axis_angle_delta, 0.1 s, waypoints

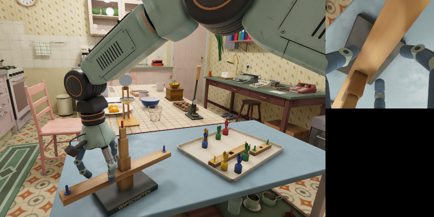R 444 412 851, -1 -10 -99, 91 41 -5, 69, tips 0 -43 147, 36 21 146, -37 21 146. Base. Camera -51 395 1177, 92 -28 -29, -29 -96 2

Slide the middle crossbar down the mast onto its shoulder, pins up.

position: 0.7 -0.9 6.7; rotation: 0.70 -0.71 -0.04 5.9; gripper: 6.3; thumb: 0.0 0.2 0.0; index: -0.2 -0.1 0.0; middle: 0.2 -0.1 0.0
